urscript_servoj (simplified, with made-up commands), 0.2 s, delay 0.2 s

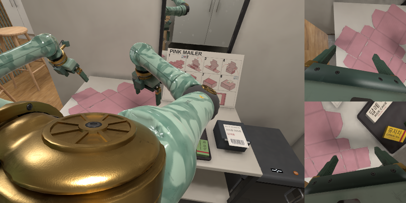R joints 71 30 -67 78 94 -114 113, 581 -214 163, 14 -9 -99, -54 -84 0, 110. L joints 64 20 -50 73 69 -93 50, 657 155 177, 44 -11 -89, -24 -97 0, 110. Torso joints 345. Base. Camera 13 -288 597, 78 7 -63, 13 -99 5
right: servoj([1.2443, 0.5161, -1.1608, 1.3674, 1.6463, -1.9815, 1.9693])
right: rq_move(0)
left: servoj([1.1108, 0.3575, -0.8794, 1.2677, 1.2105, -1.6201, 0.8788])
left: rq_move(0)
set_torso([0.345])
set_base([0.000, 0.000, 0.0000])

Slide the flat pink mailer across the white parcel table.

right: servoj([1.2766, 0.5516, -1.1708, 1.4453, 1.6739, -2.0045, 2.0247])
left: servoj([1.1179, 0.3809, -0.8618, 1.3476, 1.2192, -1.6702, 0.9251])
set_torso([0.303])
set_base([0.000, 0.000, -0.0004])
